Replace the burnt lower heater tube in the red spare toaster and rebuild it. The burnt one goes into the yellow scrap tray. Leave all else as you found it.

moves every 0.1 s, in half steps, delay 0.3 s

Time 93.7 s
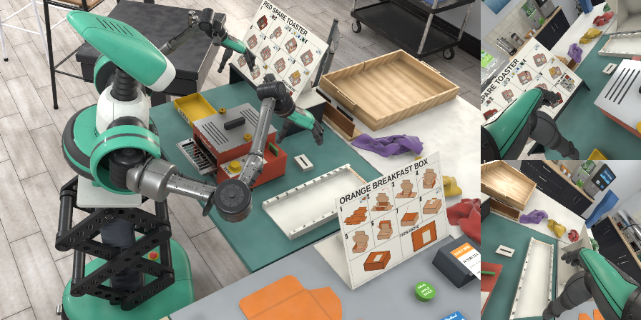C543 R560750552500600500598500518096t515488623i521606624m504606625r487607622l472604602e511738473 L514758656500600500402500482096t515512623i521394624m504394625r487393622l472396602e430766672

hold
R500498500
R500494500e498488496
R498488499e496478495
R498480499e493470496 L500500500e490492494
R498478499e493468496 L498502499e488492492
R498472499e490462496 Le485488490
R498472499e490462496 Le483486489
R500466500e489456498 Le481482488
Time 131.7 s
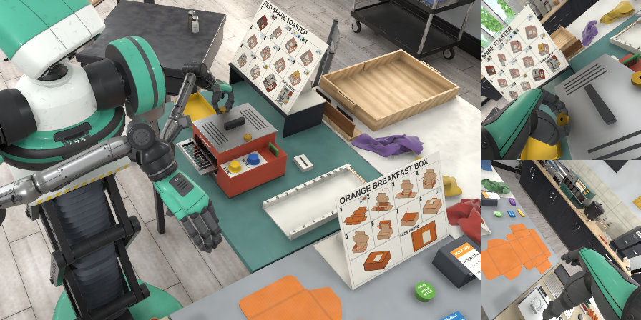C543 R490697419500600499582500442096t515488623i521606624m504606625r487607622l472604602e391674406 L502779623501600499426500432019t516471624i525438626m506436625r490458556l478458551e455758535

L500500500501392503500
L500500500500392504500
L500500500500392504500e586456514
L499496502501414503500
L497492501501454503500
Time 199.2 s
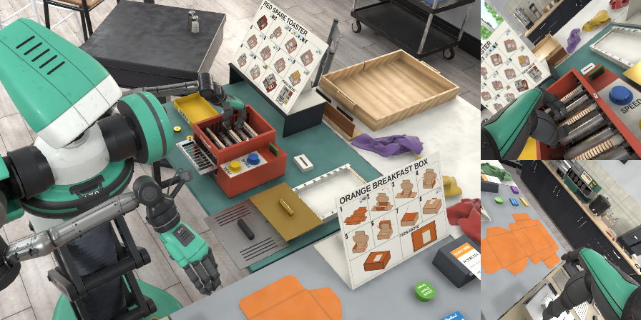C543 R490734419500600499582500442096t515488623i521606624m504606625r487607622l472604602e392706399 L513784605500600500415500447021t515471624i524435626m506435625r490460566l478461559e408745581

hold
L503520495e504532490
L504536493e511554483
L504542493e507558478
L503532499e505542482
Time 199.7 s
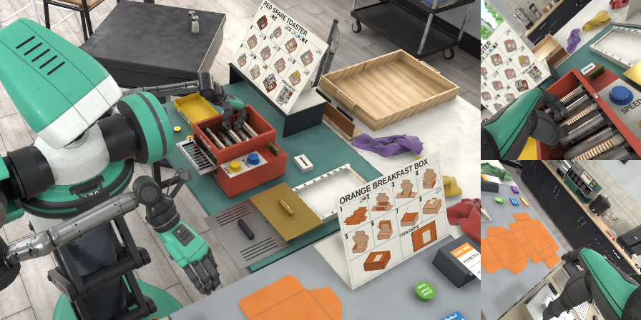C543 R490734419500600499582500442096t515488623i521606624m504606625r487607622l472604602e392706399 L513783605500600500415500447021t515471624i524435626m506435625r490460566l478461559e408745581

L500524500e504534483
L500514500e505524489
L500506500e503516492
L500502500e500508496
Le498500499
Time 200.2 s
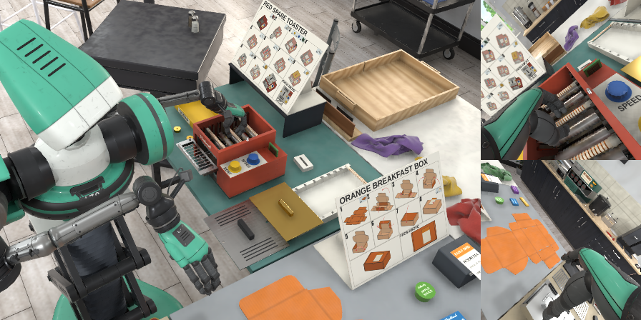C543 R490734419500600499582500442096t515488623i521606624m504606625r487607622l472604602e392706399 L514791605500600500415500447021t515471624i524435626m506435625r490460566l478461559e410756577

Lt500497500i500504500m500503500
Lt500495500i500506500m500505500
Li500506500m500505500
Lt500496500i500507500m500506500
Lt500496500i500507499m500506499
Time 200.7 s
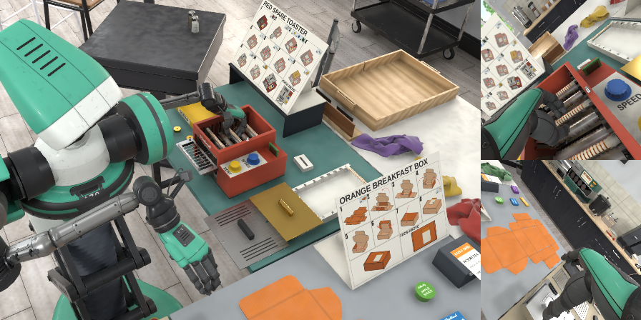C543 R490734419500600499582500442096t515488623i521606624m504606625r487607622l472604602e392706399 L514792605500600500415500447020t515471624i524436626m506436626r490460566l478461559e411758576

Lt500496500i500501499m500500499
Lt500496500
Lt501497499i499505499m500503499
Lt501494497i499508498m500507498r500500498l501500499
Lt501491496i498511497m499509497r500500497l501500497
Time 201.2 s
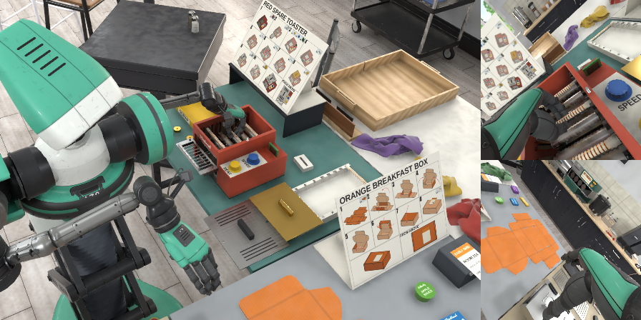C543 R490734419500600499582500442096t515488623i521606624m504606625r487607622l472604602e392706399 L514792605500600500415500447008t515465625i524442626m506442626r490460566l478461559e411758576

Lm499508497
Lt501490497i498509497r500500497l501500497
Lr500500497
Ll500500498
Lm500506497r500500497l500500498
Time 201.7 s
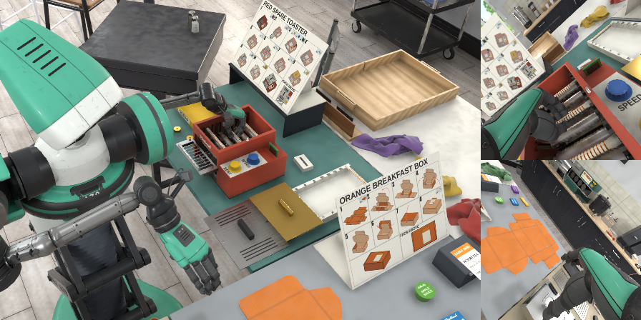C543 R490734419500600499582500442096t515488623i521606624m504606625r487607622l472604602e392706399 L514792605500600500415500447006t515464624i524443626m506443625r490460563l479461557e411758576

hold
L498486499r500499497l500499498e499508497
L498464499e512522496
L498440499500502500500e524532496
L499428497r499499499l500499499e535536501
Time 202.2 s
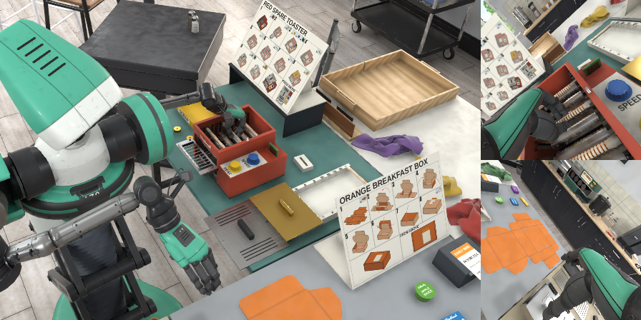C543 R490734419500600499582500442096t515488623i521606624m504606625r487607622l472604602e392706399 L514792605500600500415500447006t515463624i524443626m506443625r490460559l479461554e411758576

L503438499e536528507
L507458497e532520509
L515474495i498507498r500499499l500499499e534518510
L524480492e543524511
L543486485498500499500e565532510
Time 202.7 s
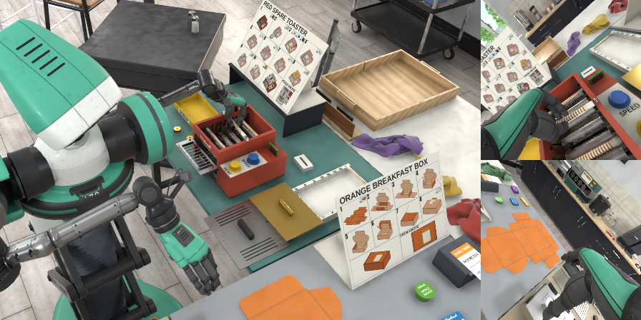C543 R490734419500600499582500442096t515488623i521606624m504606625r487607622l472604602e392706399 L514778604500600500415500448006t515464624i524444626m506443625r490459557l478459552e417765576

L567494476e576526518
L589502469497500498500
L601504465
L607504462498500499500
L609504460498500499500
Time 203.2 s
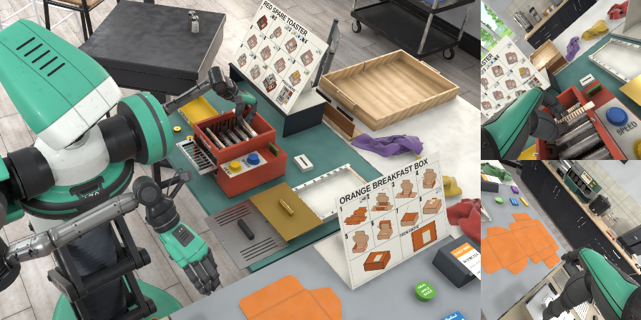C543 R490734419500600499582500442096t515488623i521606624m504606625r487607622l472604602e392706399 L525775600501600499415500448006t515464624i524444626m506443625r490458556l478458551e430771578

L609506460497498498500
L609508460498498496500
L606516461498500496500
L603530461498500496500
L597546463498500496500e568492491
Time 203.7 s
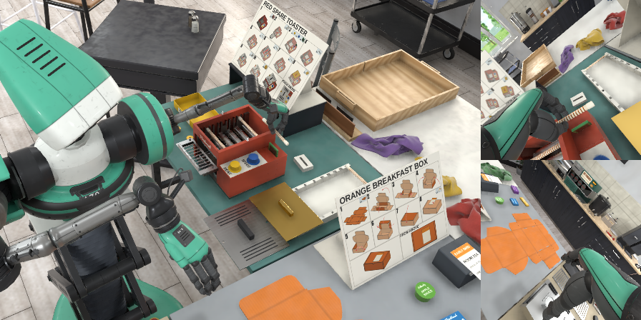C543 R490734419500600499582500442096t515488623i521606624m504606625r487607622l472604602e392706399 L552776591501600496415499447006t515464624i524444626m506443625r490458556l478458551e453770585

L594558465498500496500e560494488
L590564467498500496500e560494484
L590566467
L590566467498500496500
L591566465m500505498r500499500
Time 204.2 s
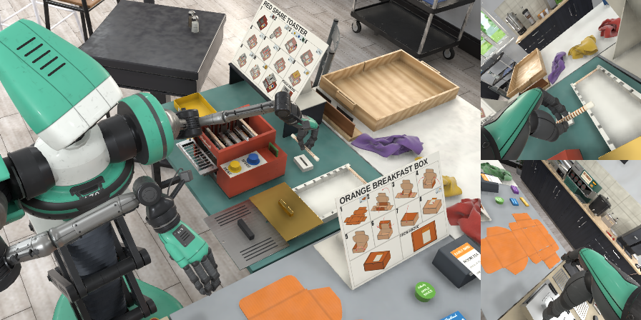C543 R490734419500600499582500442096t515488623i521606624m504606625r487607622l472604602e392706399 L577786581503600494415499447006t515464624i524444626m506443625r490458556l478458551e473767584

L590566467498500496500
L587564468498500496500
L571554474498498496500
L547536482
L525524490
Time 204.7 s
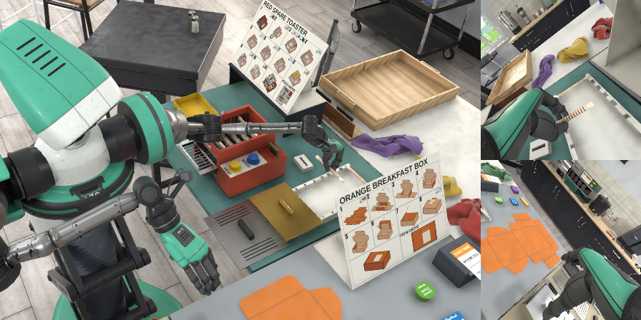C543 R490734419500600499582500442096t515488623i521606624m504606625r487607622l472604602e392706399 L600803573504600492415499447006t515464624i524444626m507443625r490457556l478458551e491765576

L510522495
L502518497
L498512499
hold
hold
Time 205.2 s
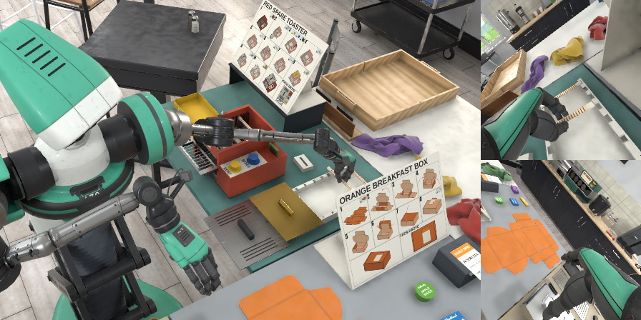C543 R490734419500600499582500442096t515488623i521606624m504606625r487607622l472604602e392706399 L609811570505600492415500447006t515464624i524444626m507443625r490457556l478458551e500763570

L500498500
L501498498
L506500490498496499500
L510504480500490500500e515492491
L508512484
L504518493500496500500
L499516502
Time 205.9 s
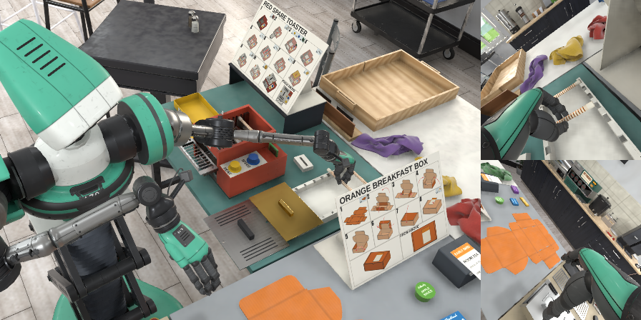C543 R490734419500600499582500442096t515488623i521606624m504606625r487607622l472604602e392706399 L609812569506599491416500446006t515464624i524444626m507443625r490457556l478458551e500763569

L497508505
L496506502505500503500
L499510497512500508500
L503508495513500509500
L502506497512500508500
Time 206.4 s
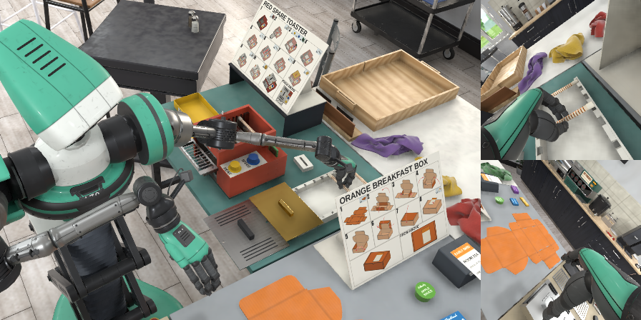C543 R490734419500600499582500442096t515488623i521606624m504606625r487607622l472604602e392706399 L610815567506599491418500443006t515464624i524444626m507443625r490457556l478458551e502763568

L501504498
hold
hold
hold
hold
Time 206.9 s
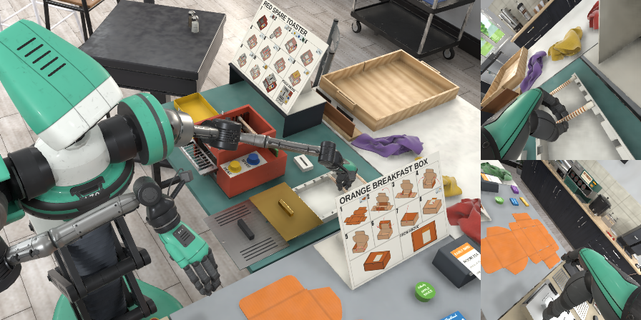C543 R490734419500600499582500442096t515488623i521606624m504606625r487607622l472604602e392706399 L610817567500600500418500443006t514464624i524444626m507443625r490457556l478458551e505761565

Lt501494498i500503499m499502499
Lt501500500i500500501m500501500
Lt500501500i500499500m500499500
Lt500502500i499498500m500498500
Lt500502500m500497500
Lt500502500i500497500m500497500
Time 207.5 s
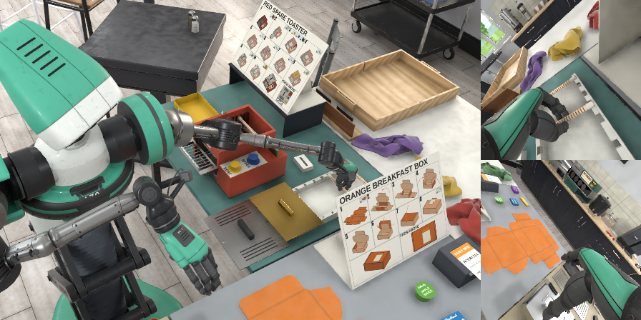C543 R490734419500600499582500442096t515488623i521606624m504606625r487607622l472604602e392706399 L610817567500600500418500443008t515465624i524443627m507442626r490457556l478458551e505761565

Lt500505500i500493499m500495500r500501502l501502502
Lt500503500r500502506l500501503
Li500496499r500501505l501502506
Lr500501503l500501504
Lr500500502
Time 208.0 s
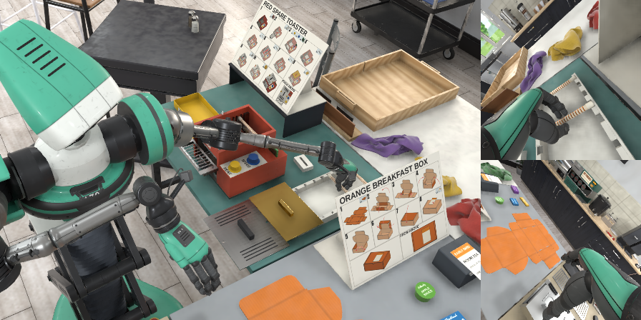C543 R490734419500600499582500442096t515488623i521606624m504606625r487607622l472604602e392706399 L610817567500600500418500443017t514469624i523438626m507437626r490458557l478459552e505761565

Lt501500500r500500502l500500502
Lr500500502
Lr500500502
Lr500500502l501500501
L500496500
L499480502r500501501l500500501
L496462502t500501500r500501501
L492460502
